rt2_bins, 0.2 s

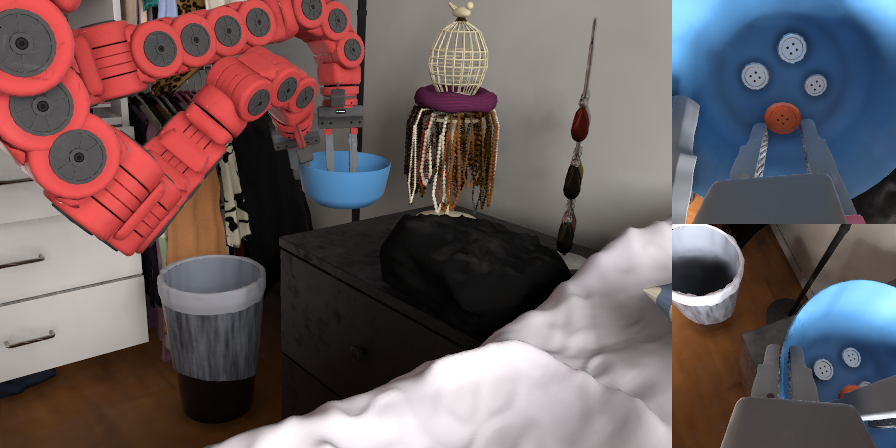R 651 145 718, 44 49 -75, 85 -49 18, 7. L 697 76 708, -3 -13 -99, 84 -54 5, 28. Camera -11 -865 1005, 57 77 -31, 81 -59 2

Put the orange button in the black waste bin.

0 128 128 128 128 128 128 255 127 129 155 125 112 128 200
